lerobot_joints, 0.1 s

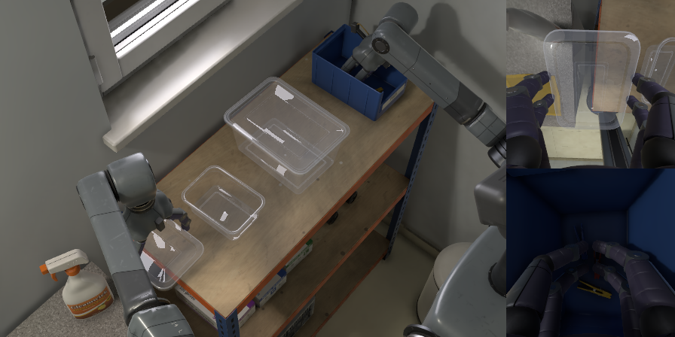R joints 27 47 -6 94 52 -93 100, 705 -503 1036, 36 9 -93, 0 -100 -9, 6, tips 22 -12 176, 22 13 176, -22 12 176, -22 -12 176. L joints 120 47 -124 76 -68 85 -65, 680 274 1153, 0 0 -100, 3 -100 0, 133, tips 22 77 177, 22 -76 177, -22 -76 177, -22 77 176. Torso joints 718. Camera 38 614 2441, 39 -41 -83, -74 -67 -2
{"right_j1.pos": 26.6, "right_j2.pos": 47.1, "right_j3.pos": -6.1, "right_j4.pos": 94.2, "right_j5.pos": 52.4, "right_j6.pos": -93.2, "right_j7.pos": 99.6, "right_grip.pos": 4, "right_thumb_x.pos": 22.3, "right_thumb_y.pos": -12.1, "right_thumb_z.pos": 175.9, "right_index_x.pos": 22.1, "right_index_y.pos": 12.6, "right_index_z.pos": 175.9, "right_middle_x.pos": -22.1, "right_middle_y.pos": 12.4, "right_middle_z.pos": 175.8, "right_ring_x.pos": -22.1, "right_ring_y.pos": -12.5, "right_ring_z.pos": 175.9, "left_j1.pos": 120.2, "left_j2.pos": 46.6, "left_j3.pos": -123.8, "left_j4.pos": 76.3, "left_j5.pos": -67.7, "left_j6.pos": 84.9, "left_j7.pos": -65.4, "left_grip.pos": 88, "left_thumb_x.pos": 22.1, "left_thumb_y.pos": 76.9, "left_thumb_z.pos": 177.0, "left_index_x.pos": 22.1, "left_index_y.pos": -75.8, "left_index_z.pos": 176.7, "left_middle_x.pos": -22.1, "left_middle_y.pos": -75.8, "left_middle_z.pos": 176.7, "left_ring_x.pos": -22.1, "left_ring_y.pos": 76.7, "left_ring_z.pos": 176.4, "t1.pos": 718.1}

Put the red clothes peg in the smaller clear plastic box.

{"right_j1.pos": 24.6, "right_j2.pos": 46.3, "right_j3.pos": -1.5, "right_j4.pos": 94.2, "right_j5.pos": 57.4, "right_j6.pos": -94.2, "right_j7.pos": 99.2, "right_grip.pos": 4, "right_thumb_x.pos": 22.3, "right_thumb_y.pos": -12.1, "right_thumb_z.pos": 175.9, "right_index_x.pos": 22.1, "right_index_y.pos": 13.0, "right_index_z.pos": 176.0, "right_middle_x.pos": -22.1, "right_middle_y.pos": 13.4, "right_middle_z.pos": 175.6, "right_ring_x.pos": -22.1, "right_ring_y.pos": -12.3, "right_ring_z.pos": 175.9, "left_j1.pos": 120.2, "left_j2.pos": 46.6, "left_j3.pos": -123.8, "left_j4.pos": 76.3, "left_j5.pos": -67.7, "left_j6.pos": 85.0, "left_j7.pos": -65.4, "left_grip.pos": 78, "left_thumb_x.pos": 22.2, "left_thumb_y.pos": 35.8, "left_thumb_z.pos": 178.0, "left_index_x.pos": 22.1, "left_index_y.pos": -11.8, "left_index_z.pos": 171.3, "left_middle_x.pos": -22.1, "left_middle_y.pos": -11.7, "left_middle_z.pos": 171.3, "left_ring_x.pos": -22.1, "left_ring_y.pos": 10.5, "left_ring_z.pos": 171.4, "t1.pos": 718.1}
